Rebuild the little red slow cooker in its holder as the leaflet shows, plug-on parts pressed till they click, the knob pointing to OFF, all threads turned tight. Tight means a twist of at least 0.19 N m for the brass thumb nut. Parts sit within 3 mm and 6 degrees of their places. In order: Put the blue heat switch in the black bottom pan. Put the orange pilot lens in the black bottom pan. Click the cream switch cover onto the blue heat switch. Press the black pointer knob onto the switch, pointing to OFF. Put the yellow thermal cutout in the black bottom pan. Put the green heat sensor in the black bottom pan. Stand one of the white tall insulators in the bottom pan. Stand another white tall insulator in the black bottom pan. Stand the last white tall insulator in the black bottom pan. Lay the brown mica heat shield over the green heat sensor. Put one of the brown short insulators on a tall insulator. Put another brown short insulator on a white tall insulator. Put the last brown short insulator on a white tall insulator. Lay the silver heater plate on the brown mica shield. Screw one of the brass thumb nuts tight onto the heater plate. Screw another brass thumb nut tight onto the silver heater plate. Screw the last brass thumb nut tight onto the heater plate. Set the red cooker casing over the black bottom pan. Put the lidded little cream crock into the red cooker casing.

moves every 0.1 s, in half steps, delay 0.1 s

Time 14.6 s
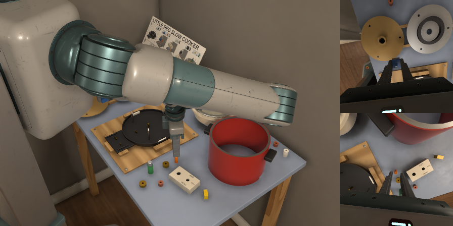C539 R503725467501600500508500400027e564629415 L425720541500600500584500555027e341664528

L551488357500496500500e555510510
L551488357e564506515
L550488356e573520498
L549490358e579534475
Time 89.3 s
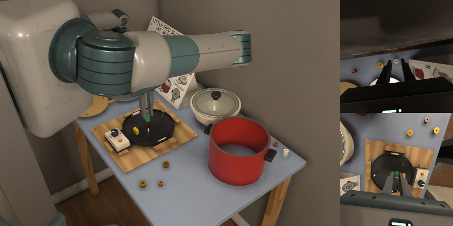C539 R475712506500600498418499442019e543615462 L434726625492599511582500558033e386637554

R499558530
hold
hold
hold
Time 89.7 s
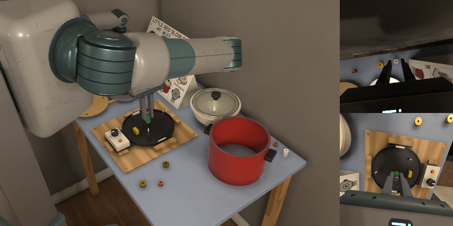C539 R475720512500600499418500442019e538621465 L434726625492599511582500558033e386637554

hold
hold
hold
R501502497
R499506498
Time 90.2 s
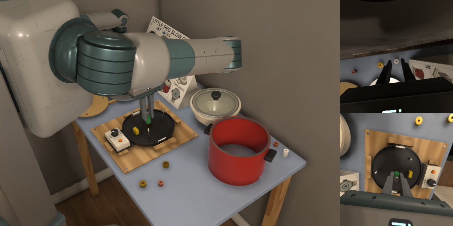C539 R475721512500600500418500442019e538621465 L434726625492599511582500558033e386637554

R499510498
R498512496
R500514496
R501514497
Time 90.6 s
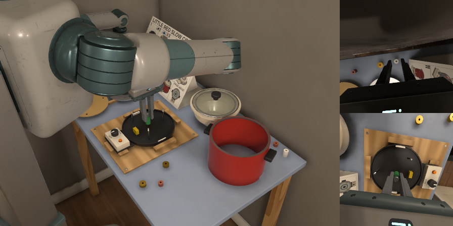C539 R474722512500600499418500442019e537622465 L434726625492599511582500558033e386637554

R501514497
R501512497
R499512498
R499512498
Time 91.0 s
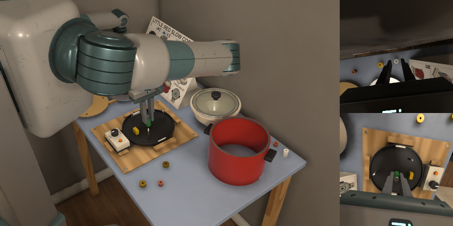C539 R475725512500600499418500442019e537624464 L434726625492599511582500558033e386637554

R499512498
R501512497
R501514497
R499514498
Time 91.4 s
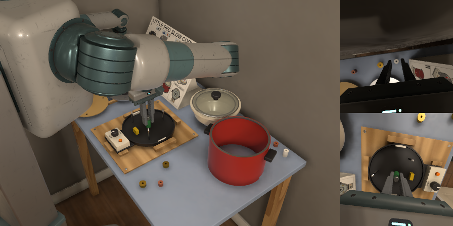C539 R474727512500600499419500442019e536625464 L434726625492599511582500558033e386637554

R499516498
R499520498
R501524497
R499526498
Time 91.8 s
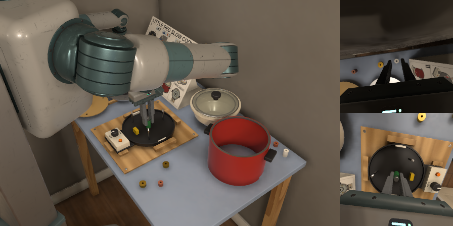C539 R474727512500600500418500442019e536626464 L434726625492599511582500558033e386637554

R500500500
hold
hold
hold
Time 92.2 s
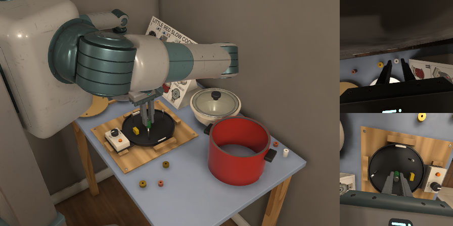C539 R474727512500600500419500442019e536626464 L434726625492599511582500558033e387637554

hold
hold
R499498498
hold
hold
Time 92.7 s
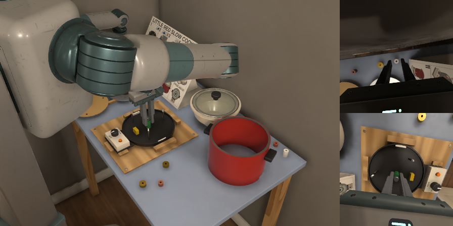C539 R474727512500600500419500442019e536626464 L434726625492599511582500558033e386637554

hold
hold
R501498497
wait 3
R501498497500500500512 L499516494
R501492497 L499536494
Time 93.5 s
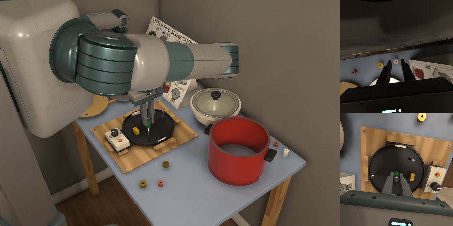C539 R474727512500600500419500442019e536626464 L434726625492599511582500558033e386637554

R499466498 L499550494
R502434499 L500550496
R517404498500494500500 L502534495
R538392496500484500500 L499518494502500499467
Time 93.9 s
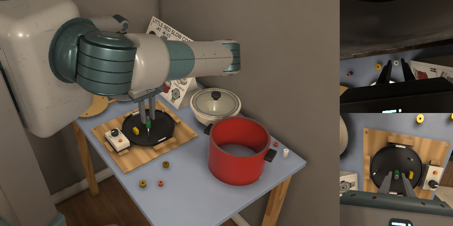C539 R475722512500600500419500442031e537624464 L433734625492599511581500558033e390638552

R574406496500470500500
R607432495500456500500
R634458494500446500500
R650474495500440500500 L500498496
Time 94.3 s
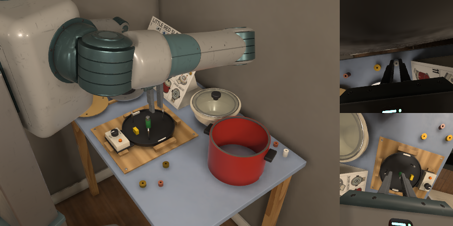C539 R486708512500600500429500429031e545612461 L434735625492599512582500558017e392639551

R656482494500436500500e565448433
R656486494498436501500
R657486496500434500500
R657488496500434500500
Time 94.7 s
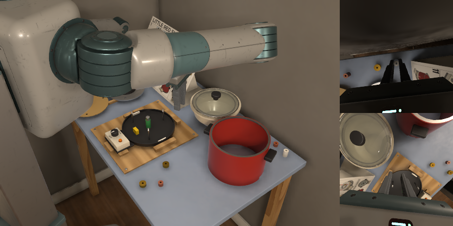C539 R510705511500600500457500410031e556604450 L434735625492599512581500558017e392639551

R656490497500434500500
R656494494500434500500
R656494494500436500500
R657494496502436499500
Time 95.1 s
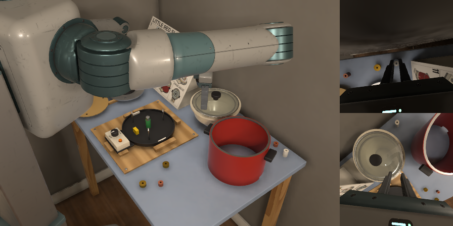C539 R534704511499600500490499400031e563600441 L434735625492599512581500558017e392639551

R657496496502434499500
R656502497501434497500
R653516496501436497500
R646536495501440497500
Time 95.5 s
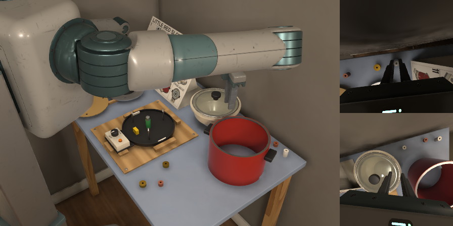C539 R556704510499600500521500402031e566599434 L434735625492599512581500558017e392639551

R627568493502446499500
R606596495502456499500
R577604497501466497500
R553596498501476497500
